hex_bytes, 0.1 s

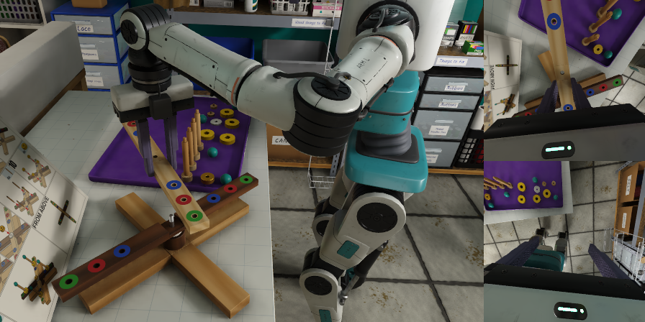R 162 221 1121, 0 100 0, 30 0 96, 128. L -140 432 598, 0 100 0, 87 0 49, 33. Base. Camera 568, 2 57 82, 100 -3 0

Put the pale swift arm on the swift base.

8008008008008008000006E27AC7FB7FF80B76BD13800800800
